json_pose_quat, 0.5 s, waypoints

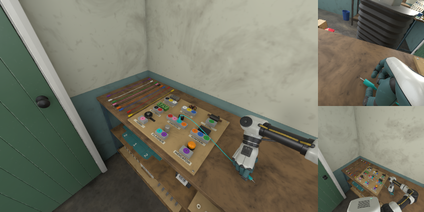R 218 -481 -3, -35 -14 -93, -37 93 -1, 13, tips 17 27 107, 17 67 108, 7 44 74, -10 40 66, -22 39 59. Base. Head -16 34. Camera 106 -30 560, 76 -23 -61, -28 -96 1
{"arm": {"position": [0.218, -0.481, -0.003], "rotation": [0.188, 0.184, -0.964, 0.039], "gripper": 0.013, "thumb": [0.017, 0.027, 0.107], "index": [0.017, 0.067, 0.108], "middle": [0.007, 0.044, 0.074], "ring": [-0.010, 0.040, 0.066], "little": [-0.022, 0.039, 0.059]}, "base": [0.000, 0.000, 0.000], "head": [-0.285, 0.596]}

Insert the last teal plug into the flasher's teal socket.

{"arm": {"position": [0.218, -0.481, -0.019], "rotation": [0.187, 0.184, -0.964, 0.039], "gripper": 0.014, "thumb": [0.017, 0.027, 0.106], "middle": [0.007, 0.043, 0.074], "little": [-0.021, 0.040, 0.059]}, "head": [-0.294, 0.598]}
